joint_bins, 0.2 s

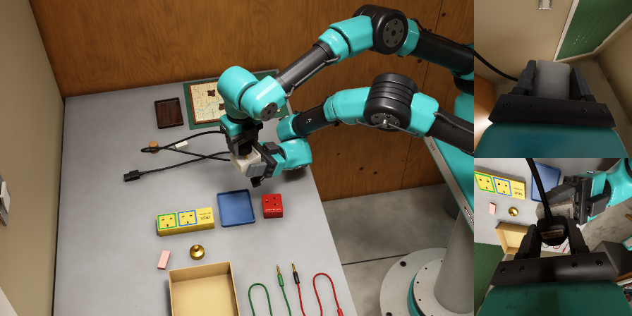R joints -23 56 54 -19 79 96, 762 -33 258, 0 0 -100, -92 -39 0, 46. L joints -29 70 80 36 -98 -41, 759 -33 188, 83 38 41, -41 91 -1, 55. Camera 904 1068 1386, -8 -68 -73, -99 16 -5

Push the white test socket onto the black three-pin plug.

128 128 128 128 128 128 98 128 128 128 128 128 128 122
